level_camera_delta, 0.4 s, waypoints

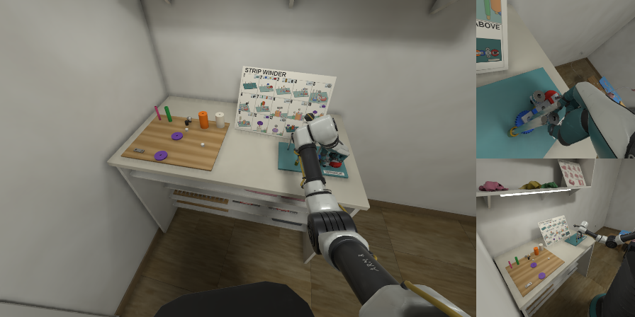R 367 550 516, 0 100 1, 96 0 28, 9, tips 11 30 124, 16 63 125, 7 45 63, -10 43 56, -22 42 51. Base. Head -8 43. Camera 598, 0 72 69, 100 -1 0

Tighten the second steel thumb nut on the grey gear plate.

R500500499500510500491t515538482i507466483m500500500r500500500l500500500 B500500500
